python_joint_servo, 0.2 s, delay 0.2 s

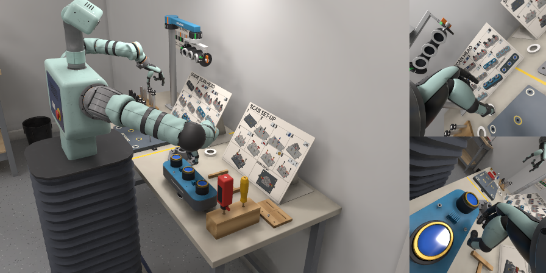R joints 56 68 -76 108 117 -48 -41, 384 -182 913, 0 0 -100, 2 100 0, 9, tips 14 24 91, 14 55 92, 6 37 62. L joints 48 88 -41 127 86 -76 74, 442 300 1090, 0 1 -100, -100 9 0, 40, tips 13 -3 105, 13 -75 105, 6 -37 62. Torso joints 329. Base. Camera -284 -1411 1746, 45 77 -46, 86 -50 1
right.servo_j([0.975, 1.187, -1.330, 1.889, 2.042, -0.829, -0.715])
right.gripper.move(0.009)
right.move_thumb(0.014, 0.024, 0.091)
right.move_index(0.014, 0.055, 0.092)
right.move_middle(0.006, 0.037, 0.062)
left.servo_j([0.835, 1.535, -0.724, 2.208, 1.498, -1.330, 1.294])
left.gripper.move(0.040)
left.move_thumb(0.013, -0.003, 0.105)
left.move_index(0.013, -0.075, 0.105)
left.move_middle(0.006, -0.037, 0.062)
torso.move(0.329)
base.move(0.000, 0.000, 0.000)

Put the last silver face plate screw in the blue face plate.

right.servo_j([0.976, 1.188, -1.322, 1.883, 2.066, -0.841, -0.729])
right.move_middle(0.005, 0.037, 0.062)
left.move_thumb(0.013, -0.004, 0.105)
